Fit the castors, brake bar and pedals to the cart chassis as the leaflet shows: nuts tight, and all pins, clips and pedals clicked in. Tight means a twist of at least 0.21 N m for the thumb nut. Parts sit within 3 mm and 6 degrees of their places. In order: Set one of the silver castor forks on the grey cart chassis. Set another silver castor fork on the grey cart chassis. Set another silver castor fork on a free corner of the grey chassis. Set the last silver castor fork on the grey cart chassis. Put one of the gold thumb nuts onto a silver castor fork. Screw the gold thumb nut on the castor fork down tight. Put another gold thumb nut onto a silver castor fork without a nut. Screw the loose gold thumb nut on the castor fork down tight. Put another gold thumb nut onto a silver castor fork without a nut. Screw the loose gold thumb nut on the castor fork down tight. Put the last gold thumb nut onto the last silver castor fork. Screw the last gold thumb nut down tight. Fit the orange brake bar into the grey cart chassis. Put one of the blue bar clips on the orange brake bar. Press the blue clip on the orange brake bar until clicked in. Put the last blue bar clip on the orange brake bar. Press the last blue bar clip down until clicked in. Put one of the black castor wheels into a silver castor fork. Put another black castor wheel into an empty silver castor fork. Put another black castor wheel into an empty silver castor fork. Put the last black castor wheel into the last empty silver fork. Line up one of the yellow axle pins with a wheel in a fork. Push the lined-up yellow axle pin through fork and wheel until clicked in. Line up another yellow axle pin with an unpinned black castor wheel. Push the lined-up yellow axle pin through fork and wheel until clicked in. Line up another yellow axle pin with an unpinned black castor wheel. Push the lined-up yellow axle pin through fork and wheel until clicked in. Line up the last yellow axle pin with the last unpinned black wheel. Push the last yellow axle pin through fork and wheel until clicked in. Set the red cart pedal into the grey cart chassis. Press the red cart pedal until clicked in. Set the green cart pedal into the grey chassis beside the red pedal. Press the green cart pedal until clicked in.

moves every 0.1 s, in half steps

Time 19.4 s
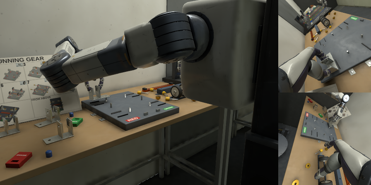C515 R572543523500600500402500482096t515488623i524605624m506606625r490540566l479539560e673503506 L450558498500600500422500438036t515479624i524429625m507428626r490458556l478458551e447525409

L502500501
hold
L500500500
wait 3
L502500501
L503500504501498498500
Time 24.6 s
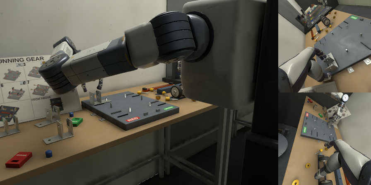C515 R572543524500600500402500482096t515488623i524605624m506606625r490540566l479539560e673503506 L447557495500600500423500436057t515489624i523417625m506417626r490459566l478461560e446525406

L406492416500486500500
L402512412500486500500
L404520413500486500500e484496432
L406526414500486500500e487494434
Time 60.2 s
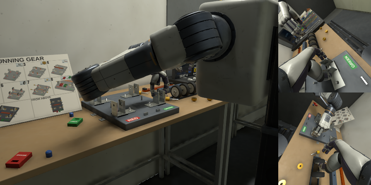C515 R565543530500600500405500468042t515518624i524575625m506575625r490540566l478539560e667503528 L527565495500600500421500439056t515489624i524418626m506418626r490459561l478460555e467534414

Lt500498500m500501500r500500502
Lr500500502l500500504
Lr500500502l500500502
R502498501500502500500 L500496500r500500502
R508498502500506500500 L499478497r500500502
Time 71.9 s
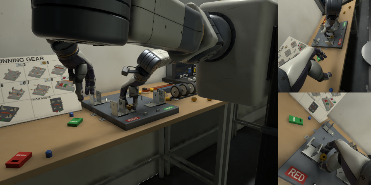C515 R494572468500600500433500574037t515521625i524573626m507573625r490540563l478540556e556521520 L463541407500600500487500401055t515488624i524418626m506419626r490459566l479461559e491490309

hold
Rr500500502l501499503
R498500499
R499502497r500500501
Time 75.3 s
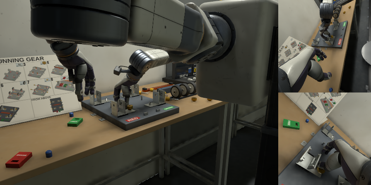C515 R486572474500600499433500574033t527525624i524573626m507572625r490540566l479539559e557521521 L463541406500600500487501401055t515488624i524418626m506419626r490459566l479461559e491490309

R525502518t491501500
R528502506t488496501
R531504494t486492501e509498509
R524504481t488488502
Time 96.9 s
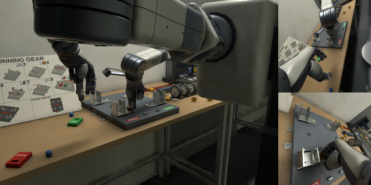C515 R496574468501600500499500600010t513533624i522566625m505550620r490543556l478542551e544516507 L464541406500600500487500401055t515488624i524418626m506419626r490459566l479461559e491490309

R483498502t501497500i500503500m500507502
R486498501t503495500i500505500m500510503
Rt504487500i500513500m501524504r500500503l500499501
Ri501512500m501528505r500498506l501498505
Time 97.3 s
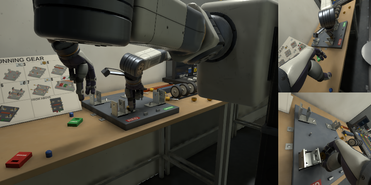C515 R495573468501600500500500600023t514526624i522572626m505557621r490543557l478542551e544516507 L464541406500600500487500401055t515488624i524418626m506419626r490459566l479461559e491490309

R489500503499500502500t501493501i501505500m502528504r500496505l500498504
Ri501497500m501508502r500498505l501498506
Rm500497501r500501503
Rm500493500r500501503l501500504
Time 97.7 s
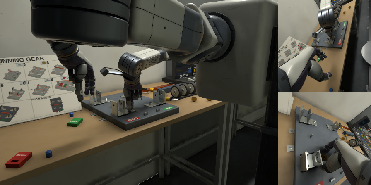C515 R494573468500600499500501600044t515519625i524576626m506579626r490541563l479539557e544516507 L463541406500600500487500401055t515488624i524418626m506419626r490459566l479461559e491490309

Rr500500502l500500502
hold
Rm500499500r500499501l500500501
hold
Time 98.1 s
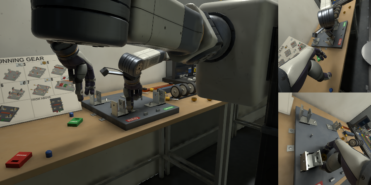C515 R494573468500600499500501600041t515519625i524575626m506575625r490540565l479539559e544516507 L463541407500600500487500401055t515488624i524418626m506419626r490459566l479461559e491490309

hold
hold
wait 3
R502498501
R506490501500494500500
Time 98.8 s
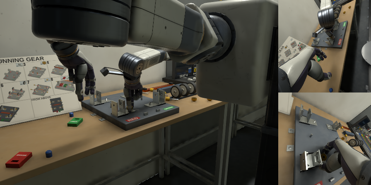C515 R494573468500600499500501600041t515519625i524575626m506574625r490540566l479539560e544516507 L463541407500600500487500401055t515488624i524418626m506419626r490459566l479461559e491490309

R510480498500484500500
R505474498500472500500
R501478498500462500500
R497486501500454500500e514466525
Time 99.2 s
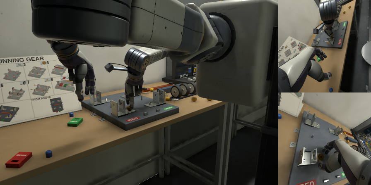C515 R495569468500600499480501598041t515519625i524575626m506574625r490540566l479539560e546512510 L463541407500600500487500401055t515488624i524418626m506419626r490459566l479461559e491490309

R497496501500446500500e516448529
R497498501500442500500e520444531
R498498499500440500500
R498498499500440500500
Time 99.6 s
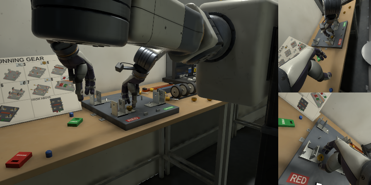C515 R494568468500600500444500583041t515519625i524575626m506574625r490540566l479539560e549503516 L463541407500600500487500401055t515488624i524418626m506419626r490459566l479461559e491490309

R497502501500442500500
R497512501499450502500
R497520501499458502500
R498522499500470500500
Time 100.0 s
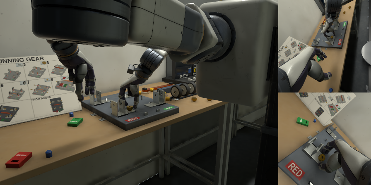C515 R494571468500600500420500560041t515519625i524575626m506574625r490540566l479539560e555502522 L463541407500600500487500401055t515488624i524418626m506419626r490459566l479461559e491490309

R500520500500482500500
R500514500500490500500
R500508500
hold
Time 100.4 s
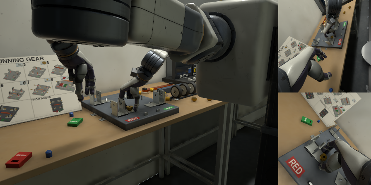C515 R494573468500600500416500555041t515519625i524575626m506574625r490540566l479539560e557503524 L463541407500600500487500401055t515488624i524418626m506419626r490459566l479461559e491490309

R500502500
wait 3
Rt500506500i500494500m500495500
hold
Ri500494500m500495500
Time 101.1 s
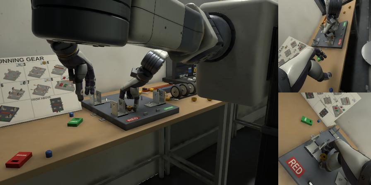C515 R494573468500600500416500555031t516524625i524570626m506570625r490540566l479539560e557503524 L463541407500600500487500401055t515488624i524418626m506419626r490459566l479461559e491490309

Rt500505500i500494500m500495500
Rt499505500i500494500m500495500
Rt499505500i500494500m500495500
Rt500506500i500499500m500494500
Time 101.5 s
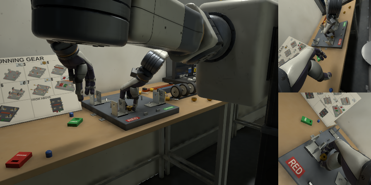C515 R494573468500600500416500555022t515527625i524565626m506565626r490540566l479539560e557503524 L463541407500600500487500401055t515488624i524418626m506419626r490459566l479461559e491490309

Rt501508498i499495499m500496499
Rt502521493i498489496m499491496r500501498l500500498
R500500500t503530488i498484494m499487493r500500497l501500497
Rt502524491i498487495m500489494
Rt502525491i498485495m500488495r500500497l501501497
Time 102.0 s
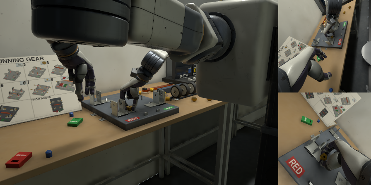C515 R494573468500600500416500555019t516530624i524564625m506564625r490540563l479539557e557504524 L463541407500600500487500401055t515488624i524418626m506419626r490459566l479461559e491490309

Rt502527490r500500497
Rt502530488i497483494m499486494l500500498
Rt503533486i497482494m499485493r500500497l500500498
Rt503534485m500484493l500500498
R500498500i497481493m500485493r500501497l500501498
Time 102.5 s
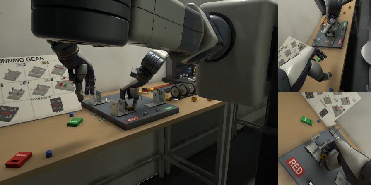C515 R494573468500600500417500555018t516530624i525563626m505563625r490540559l479540554e557504524 L463541407500600500487500401055t515488624i524418626m506419626r490459566l479461559e491490309

Rl500501498
R498498499500502500500
R500498500500512500500r499501499l500501498
R500498500500524500500
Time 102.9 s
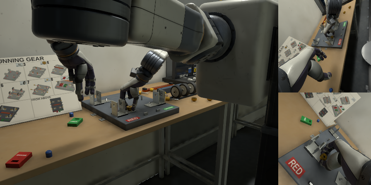C515 R494573468500600500418500557018t516530624i525563626m506563625r490541557l479541552e556504523 L463541407500600500487500401055t515488624i524418626m506419626r490459566l479461559e491490309

R500498500500530500500
R500498500500532500500r500501499
R500498500500532500500
R499498502500532500500
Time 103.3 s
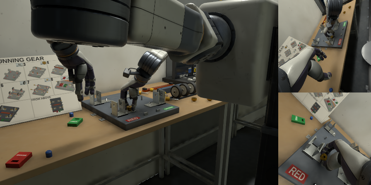C515 R494573468500600500432500573018t512530624i525562625m506564625r490542556l478542551e553506519 L463541406500600500487500401055t515488624i524418626m506419626r490459566l479461559e491490309

R501498503500532500500
R501498503500534500500t510533486m500483493e482504479
R502498501500534500500
R502498501500534500500t513533486m499482492r500501500
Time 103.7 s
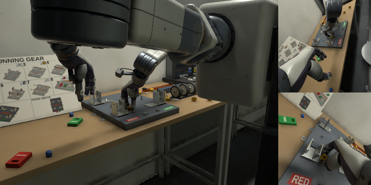C515 R493573468500600500449500586017t508531624i526561625m507565626r490542556l478542551e549508515 L463541406500600500487500401055t515488624i524418626m506419626r490459566l479461559e491491309

R504498502500534500500e490534481
R504498502501532498500t516533486e493544483
R504498502501526498500t518533485m498481491
R504498502500518500500
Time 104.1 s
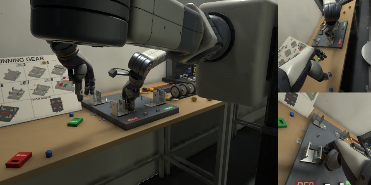C515 R493573468500600500467500594016t507531623i526561625m506564625r490543556l478542551e547515512 L463541407500600500487500401055t515488624i524418626m506419626r490459566l479461559e491490309

R504498502500514500500t519533485i494483493
R500498500498512499500t519534485i495481493m500486494
R496498498498512499500
R496498498500514500500
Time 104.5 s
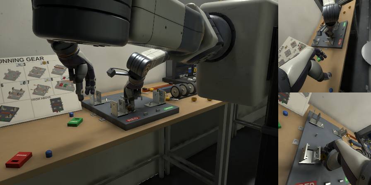C515 R494573468500600500475500597016t509531624i526563626m507561624r490543556l478542551e547516511 L463541407500600500487500401055t515488624i524418626m506419626r490459566l479461559e491490309

R496498498500520500500t519534484i495479491
R495500497500528500500
R495500497499532502500e484498478
R495498497499532502500t521534484i493479491e486486484
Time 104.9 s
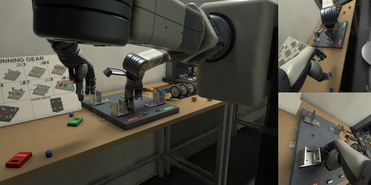C515 R494573468500600500490500600015t509532623i527562625m507560624r490543556l478542551e545517508 L463541407500600500487500401055t515488624i524418626m506419626r490459566l479461559e491490309

hold
hold
Rm499492496
hold
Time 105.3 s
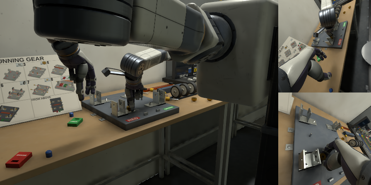C515 R495573468500600500498500600013t509532623i523563626m506557623r490543556l478542551e544516507 L464541407500600500487500401055t515488624i524418626m506419626r490459566l479461559e491490309

R498500499500500500500
hold
hold
Ri498476490m500501500
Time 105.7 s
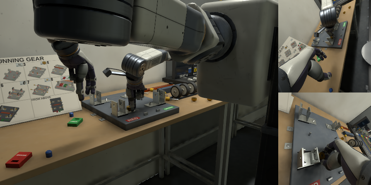C515 R496573468501600500498500600009t514534623i522564626m506550620r490543556l478542551e544516508 L464540406500600500487500401055t515488624i524418626m506419626r490459566l479461559e491490309

Rt516530485i498478491m500498499
R486500501
hold
hold
Rt514526489i500481493
